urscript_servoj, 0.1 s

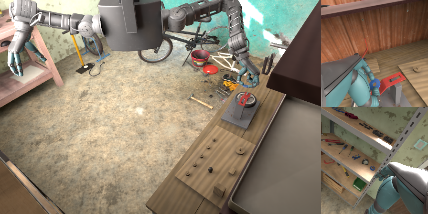R joints 2 105 28 120 87 -86 69, 454 -396 403, 9 12 -99, 85 -53 1, 96, tips 15 -12 123, 21 106 124, 4 106 125, -13 107 122. L joints 67 114 -78 125 56 -45 90, 427 552 174, 33 -22 -92, -60 -80 -3, 12, tips 18 -28 107, 18 -64 108, 6 -44 66, -10 -42 58. Torso joints 461. Base. Camera 1237 128 882, -71 -1 -70, 5 100 -6
servoj([0.0407, 1.8299, 0.4922, 2.0940, 1.5154, -1.5009, 1.2063]) # right
rq_move(0) # right
set_thumb([0.015, -0.012, 0.123]) # right
set_index([0.021, 0.106, 0.124]) # right
set_middle([0.004, 0.106, 0.125]) # right
set_ring([-0.013, 0.107, 0.122]) # right
servoj([1.1644, 1.9915, -1.3617, 2.1743, 0.9815, -0.7892, 1.5764]) # left
rq_move(224) # left
set_thumb([0.018, -0.028, 0.107]) # left
set_index([0.018, -0.064, 0.108]) # left
set_middle([0.006, -0.044, 0.066]) # left
set_ring([-0.010, -0.042, 0.058]) # left
set_torso([0.461])
set_base([0.000, 0.000, 0.0000])

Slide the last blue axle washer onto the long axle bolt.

servoj([0.0397, 1.8318, 0.4922, 2.0931, 1.5153, -1.5004, 1.2061]) # right
servoj([1.1414, 2.0860, -1.4277, 2.1622, 0.9932, -0.6677, 1.5245]) # left
rq_move(233) # left
set_thumb([0.017, -0.029, 0.105]) # left
set_index([0.019, -0.060, 0.107]) # left
set_base([0.000, 0.000, -0.0004])
